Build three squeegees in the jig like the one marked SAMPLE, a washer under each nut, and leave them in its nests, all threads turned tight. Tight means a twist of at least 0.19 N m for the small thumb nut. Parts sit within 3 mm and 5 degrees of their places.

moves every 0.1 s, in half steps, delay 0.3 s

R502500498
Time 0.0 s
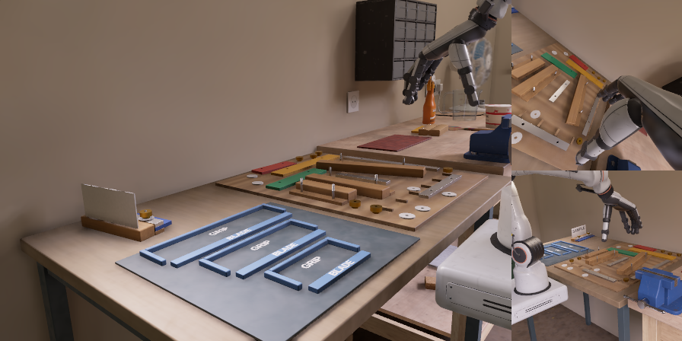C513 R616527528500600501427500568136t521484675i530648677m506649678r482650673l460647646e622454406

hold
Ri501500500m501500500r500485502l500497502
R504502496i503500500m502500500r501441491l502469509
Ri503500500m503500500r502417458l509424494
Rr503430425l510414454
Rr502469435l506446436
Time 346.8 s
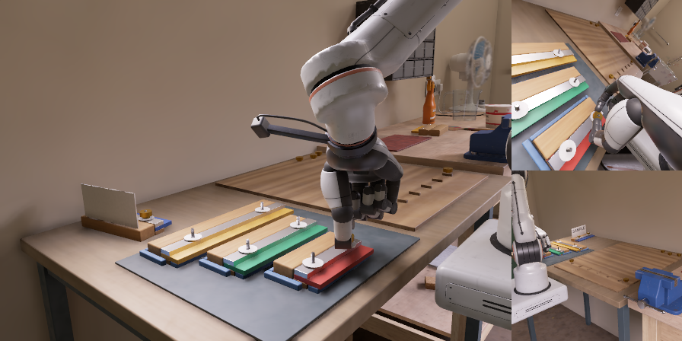C513 R532572411501600499542500591005t521548653i528585656m509564589r486561579l469559572e605455414

hold
R504504496
hold
hold
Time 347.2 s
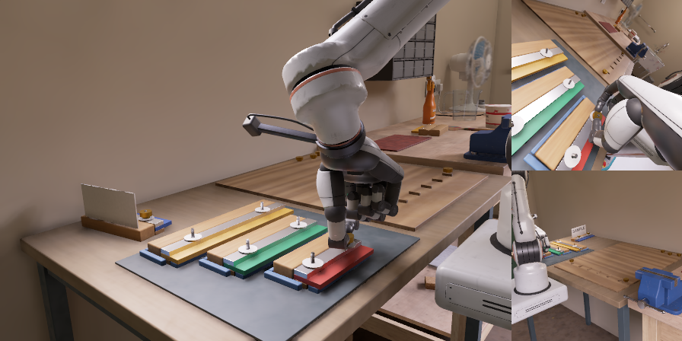C513 R532572411500600499553500585005t521548653i528585656m509564589r486561579l469559572e603456414

R506502496t508516493i501485493
R506500496t503505498i500494498
Rt500499500i500500501
Rt500499500i500501500
Rt500499499i500501499
Rt500498500i500502499
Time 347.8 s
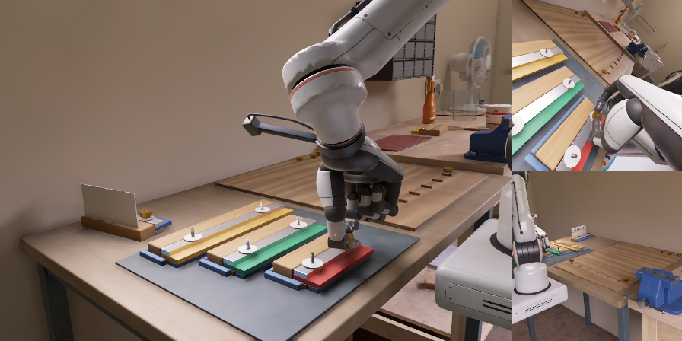C513 R532572411500600499553501585006t522548654i528585656m509564589r486561579l469559572e604455414

Rt500495500i499505499m500499502r500499502l500499502
R502500498t502494501i499506500m500499508r500496504
R502492498t502497501i497505500m500499508r500497509l501497507
R502482500t502499500i497501500m500500509r500499506l501498504
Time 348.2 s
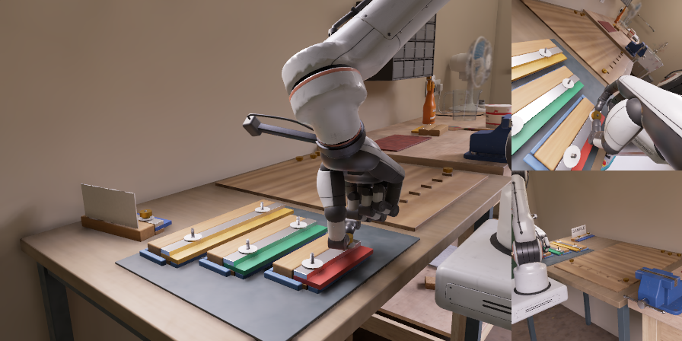C513 R533572411501600499554500584010t521545653i528589656m509564589r486561579l469559572e603456414

R502466500t501500500m500500508r500500504l501498508
R504450502t501500500m500499507r500500503
R503442516m500500503l501499505
R505446534502498500500t501498500i500502500m500500502r500500503
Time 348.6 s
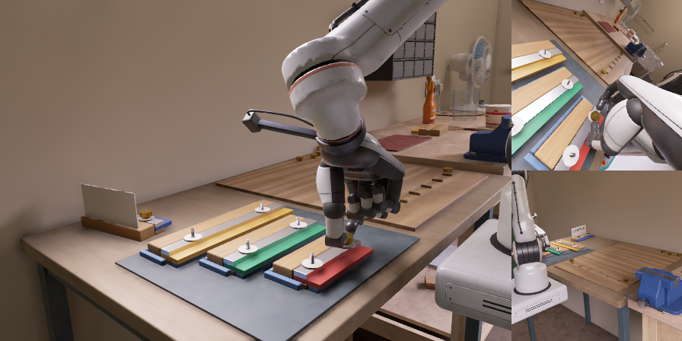C513 R533569411501600499554500584016t523541654i524593656m509562600r486557587l469556578e605455415

R507460560502494500500t500498500r500500503l501500502
R508478584502490500500r500500503
R509490607502488500500
R511498619502488500500
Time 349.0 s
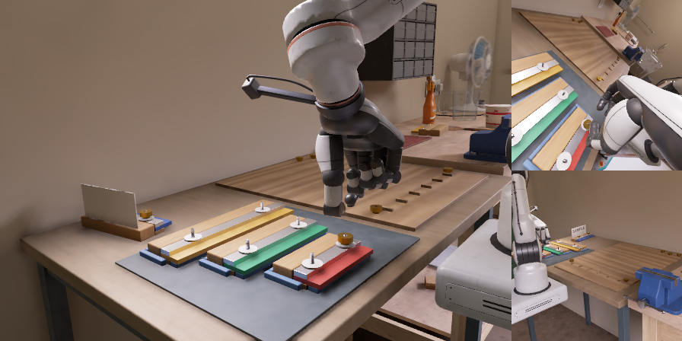C513 R533557416500600499553501585017t524540654i524594656m509562605r486557591l470555584e613453419

R513500625502488500500r500500501
R513502625504486500500
R513500625504486502500
R511500623504488502500
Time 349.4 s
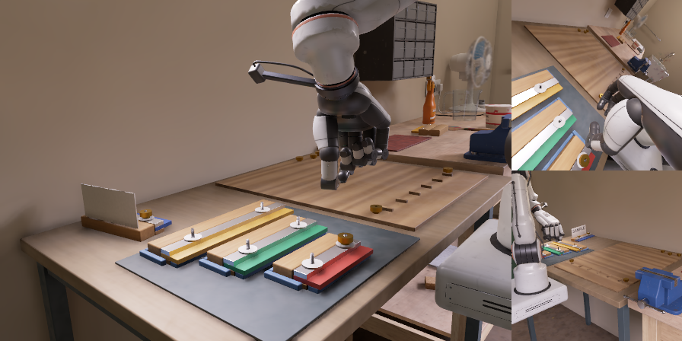C513 R534555440500600498545502589019t524538654i524595656m509562605r486557593l470555585e623452424

R511500625504488500500
R513500627506486500500
R513500625506486502500
R513500623506488502500
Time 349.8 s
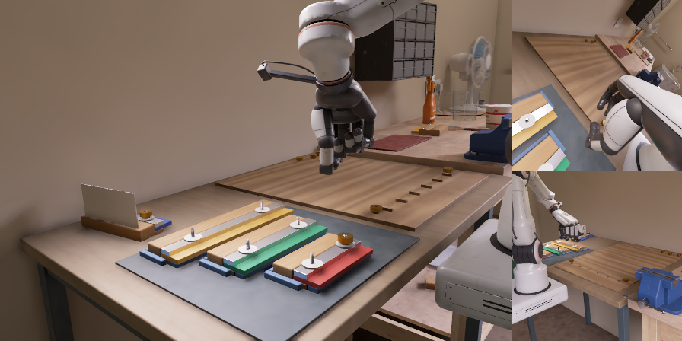C513 R536556467501600497536502593019t524538654i524595656m509562605r486557594l470555585e628452424

R513500625506488502500
R511500625506486502500
R511500625506486502500
R513500625506488502500
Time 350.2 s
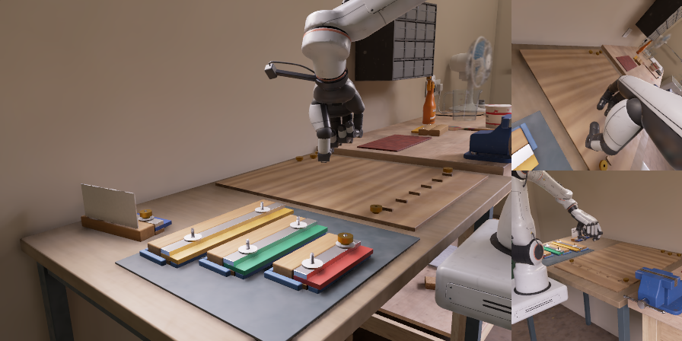C513 R537556493501600497526502597019t524538654i524595656m509562605r486557594l470555585e626452424

R513500627506488502500
R513502625504488500500
R513502625504488500500
R511502623506486502500
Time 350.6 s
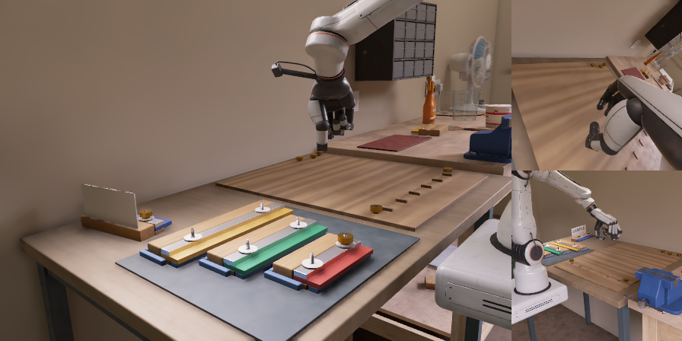C513 R539555521500600498516502599019t524538654i524595656m509562605r486557594l470555585e620452430

R511500625506486502500
R513500625506488502500
R513502625504488502500
R511502623504488502500
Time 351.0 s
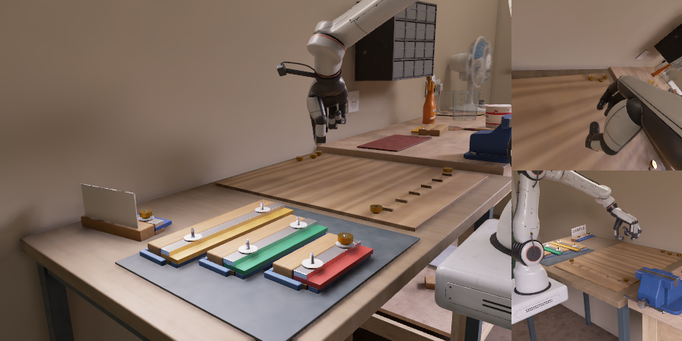C513 R541556548501600498505502600019t524538654i524595656m509562605r486557594l470555585e611455442

R511502623504488502500
R511506619506488502500
R512516603506488502500
R508528582504490502500
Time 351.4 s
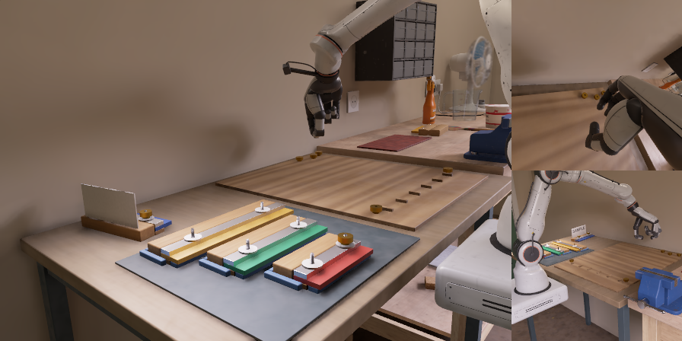C513 R542556575501600498496503600019t524538654i524595656m509562605r486557594l470555585e605461459

R506542554
R505554528504498502500
R502552510
R502546500
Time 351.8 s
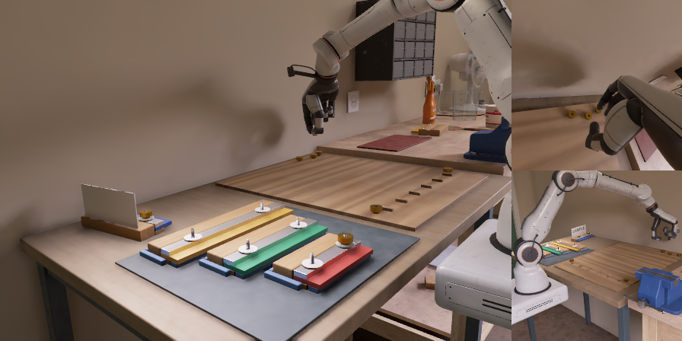C513 R544559596501600498488502599019t524538654i524595656m509562605r486557594l470555585e602470472

R502530498
R502518496
hold
hold
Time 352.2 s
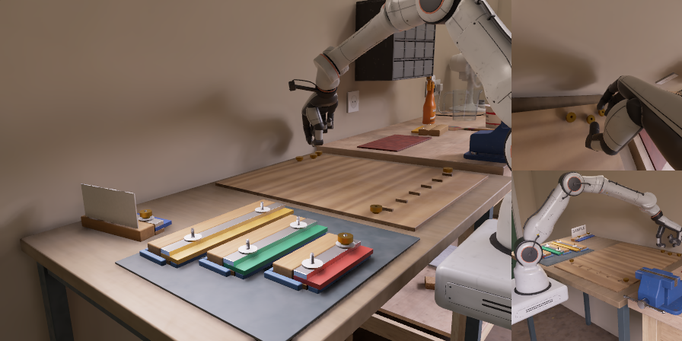C513 R544570598501600499487501599019t524538654i524595656m509562605r486557594l470555585e601472475

R502500498
hold
hold
hold
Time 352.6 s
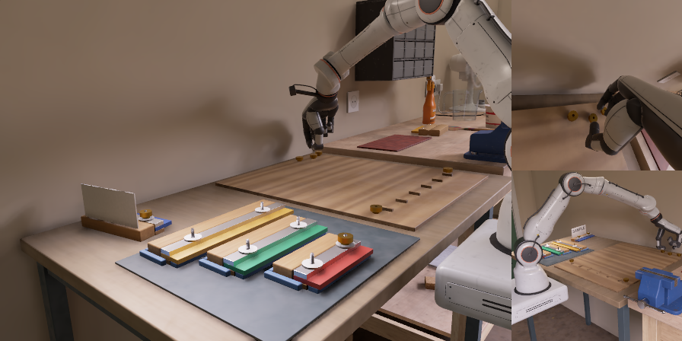C513 R544571598500600499487501599019t524538654i524595656m509562605r486557594l470555585e601472475

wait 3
R502506498
R504512500
R506522502
R508526504502500500500
R506524502
R504520498
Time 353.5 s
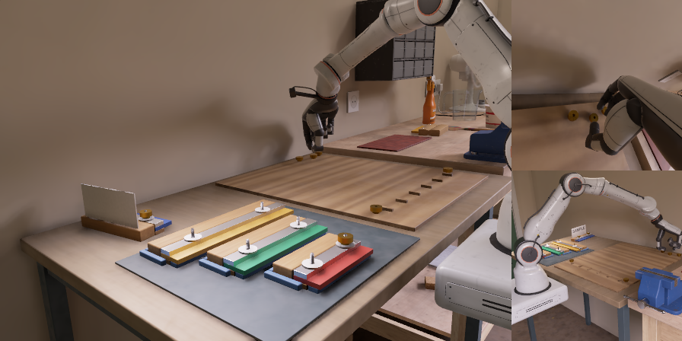C513 R544574599501600499487501599019t524538654i524595656m509562605r486557594l470555585e601473476

R502514498
R502510498
hold
hold
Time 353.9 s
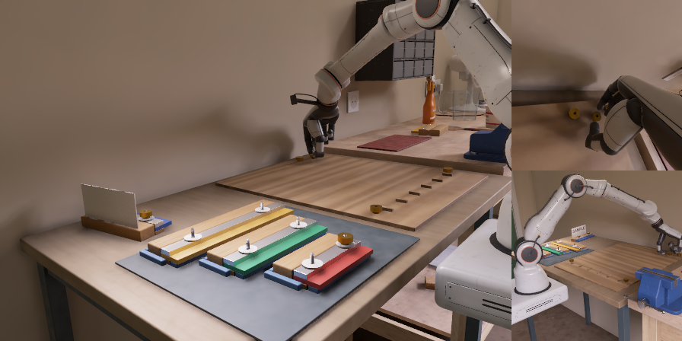C513 R545578600501600500487500599019t524538654i524595656m509562605r486557594l470555585e600475478

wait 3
R500498496
hold
hold
R502500496
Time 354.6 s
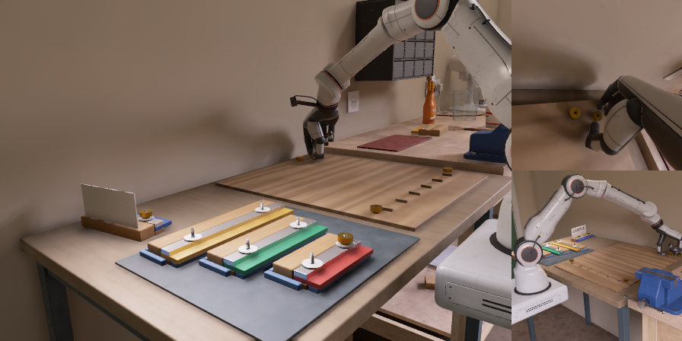C513 R545578600501600500487500599019t524538654i524595656m509562605r486557594l470555585e600475478

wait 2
R502502496
Rt500503500i500498500
R502502498t500505500i500495500
hold
Ri500495500
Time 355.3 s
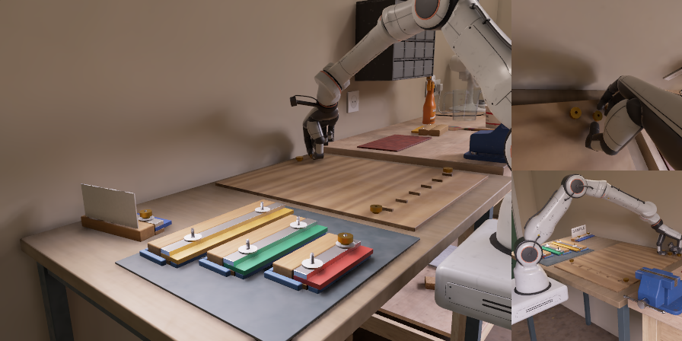C513 R545579599501600500487500599018t524539654i524595656m509562605r486557594l470555585e600475478

Ri500495500
Rt500501500
Rt500502500i500495500
Rt500503500i500499500
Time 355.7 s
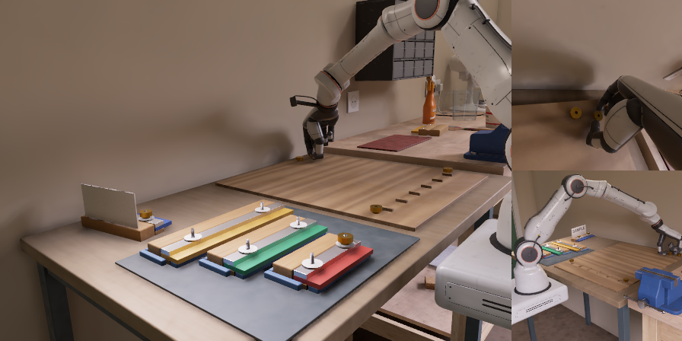C513 R545579600501600500487500599011t524543654i525589656m509562605r486557594l470555585e600475478

Rt501500500
R502502496t501502498i501497498m500500498r500500498l500500498
Rt501505498i501494497m500499495r500500496l501500496
R502502496t500506498i501493497r500500496
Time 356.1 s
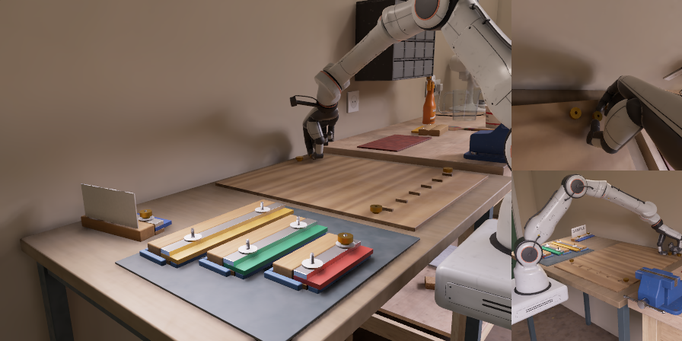C513 R545579600501600500487500599009t524544655i525588657m509562605r486557594l470555585e600475478

R502502498t500507498i501493498m500500495r500500496l501501496
Rm500500495r500500496l501501496
Rt501507498r500500496
R502504496m500500496r500501496l500501497
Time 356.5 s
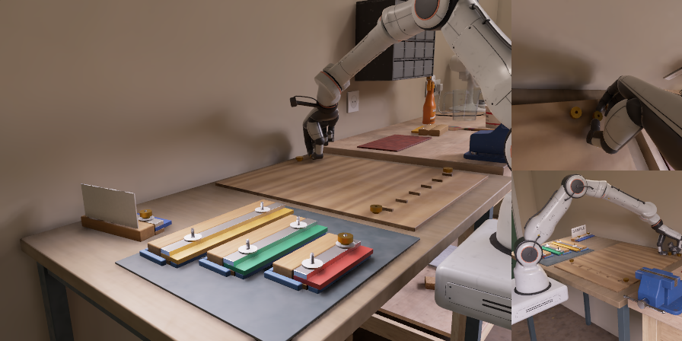C513 R545579600501600500487500599007t524545654i525586656m509561600r486557589l470556581e600475478

Rm500500496r499501496l500501497
hold
Rm500501496r499501496l500501497
hold
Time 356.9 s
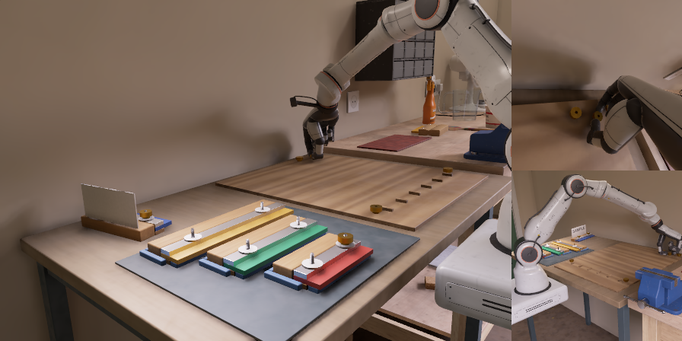C513 R545579600500600500487500599007t524545654i525585656m509561594r486558584l470557576e600475478

hold
R502500496m500502498r500502499l500501498
R502496496
R502484498
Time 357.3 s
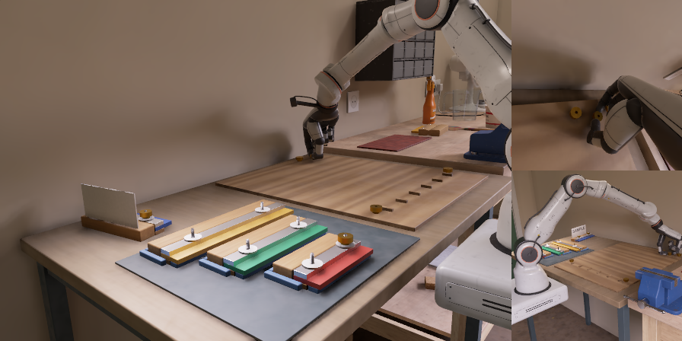C513 R545579600500600500487500599007t524545654i525585656m509562590r486558581l469558573e600475478

R502468498r500502499
R502448498
R502436496
R500430490
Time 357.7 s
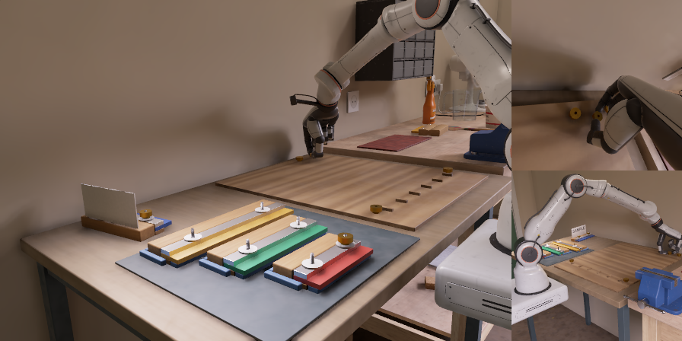C513 R545575600500600500487500599008t524545654i525586656m509564589r486560580l469559572e600474477

R497432480498496500500
R488444457498490500500
R479462433500484500500
R470480407500478500500
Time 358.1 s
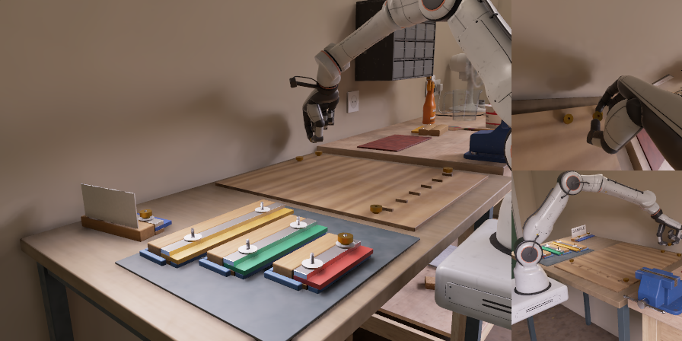C513 R544561598500600500486500599008t524545654i525586656m509564589r486561579l469559572e602470472

R467492390498474500500
R465498380498470500500
R463500378498470500500
R463500380498470500500
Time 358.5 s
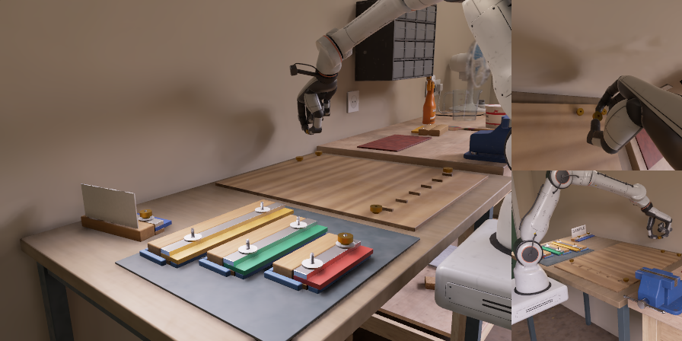C513 R539556583501600501474499597008t524545654i525586656m509564589r486561579l469559572e605464463

R463500380496470502500
R463500380496470502500
R461500378496470500500
R461502378496470500500
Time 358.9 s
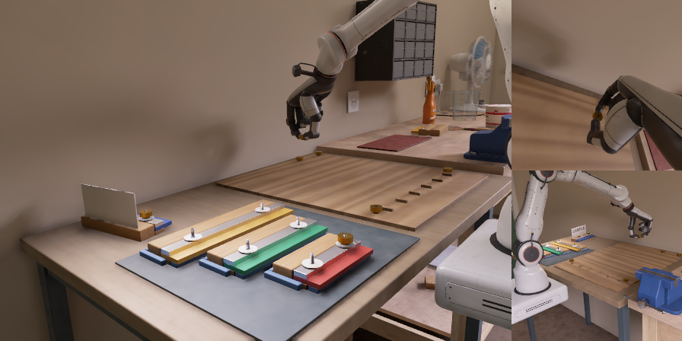C513 R530556554501600502450499587008t524545654i525586656m509564589r486561579l469559572e612455444

R461502378496470502500
R463500380496470502500
R463500378496470500500
R463500378496470500500
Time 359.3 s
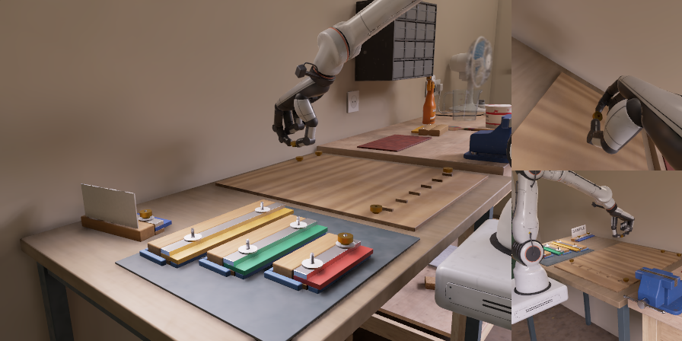C513 R521556528501600502432499574008t524545654i525586656m509564589r486561579l469559572e618453433

R461500376496470502500
R461500378496470502500
R461500380496470500500
R461502376494470500500
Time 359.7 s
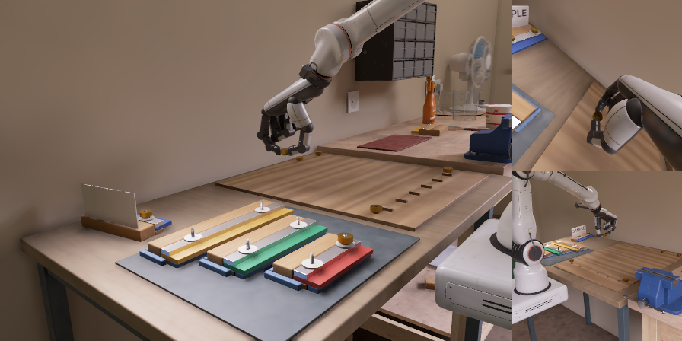C513 R513556502501600502418499557008t524545654i525586656m509564589r486561579l469559572e624452426

R463502378494472502500
R465506386496474502500
R468514399496476500500
R477528423496480500500
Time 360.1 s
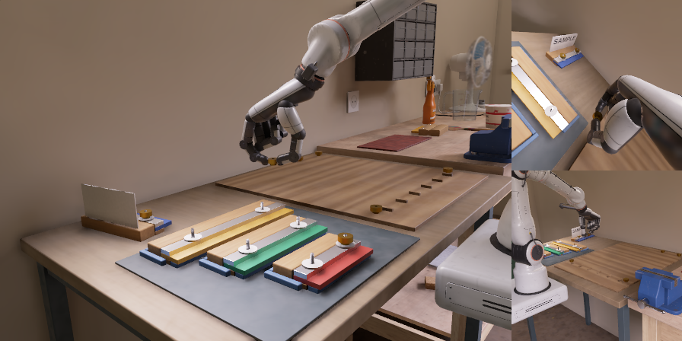C513 R504556476501600501407500537008t524545654i525586656m509564589r486561579l469559572e627452424

R484540445496486502500
R493546472
R501542488
R504530496
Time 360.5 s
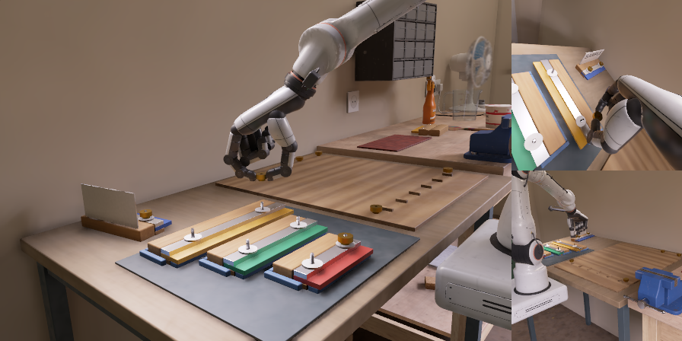C513 R499561459501600501403501523008t524545654i525586656m509564589r486561579l469559572e625452425

R502514496
R502506496
R502502496
hold
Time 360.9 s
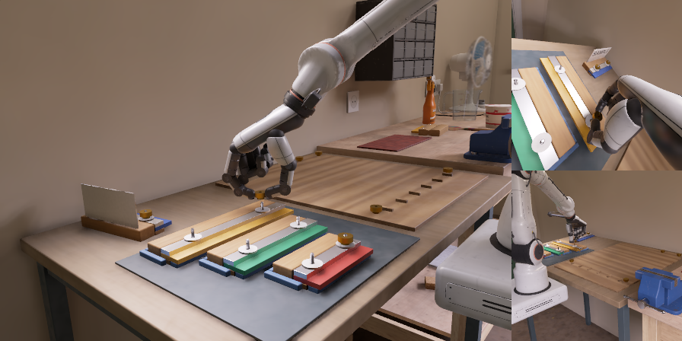C513 R498568458500600500403500523008t524545654i525586656m509564589r486561579l469559572e622452426

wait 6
R504500498
R506500498
R506500498
R506502496
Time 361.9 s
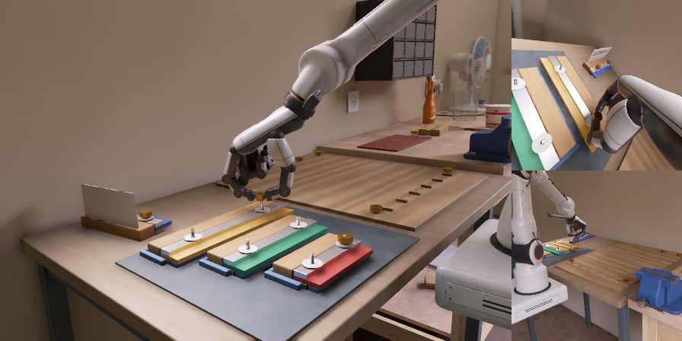C513 R498568458500600500403500523008t524545654i525586656m509564589r486561579l469559572e621452426

R504506496
R504508496
R502510498t503507497
R502510498
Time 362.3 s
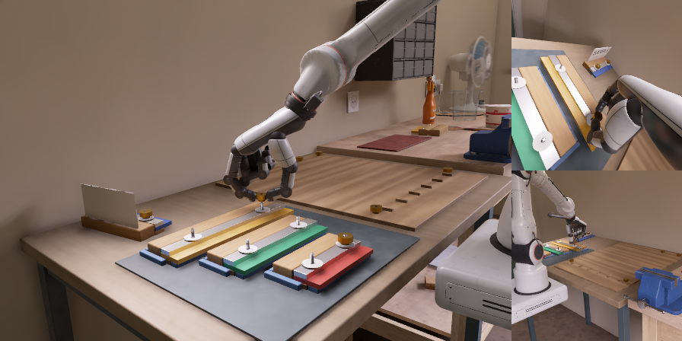C513 R499569458500600500403500523008t524545654i525586656m509564589r486561579l469559572e622452426

R502510496
R502508496
R502506496
Rt500506498
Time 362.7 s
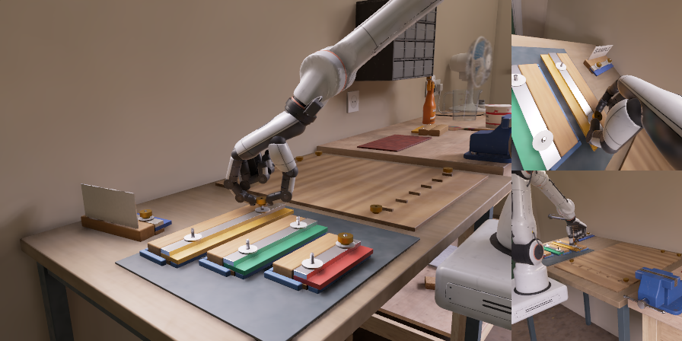C513 R499571458500600500403501523008t526546654i525586656m509564589r486561579l469559572e620452426

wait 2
Rm500500501r500500501
Rt500499499i500501499m500500502r500499502l500499502
Rt500495500i500505500m500499503r500499503l500499503
Rt497496500i504504500m500499504r500499503
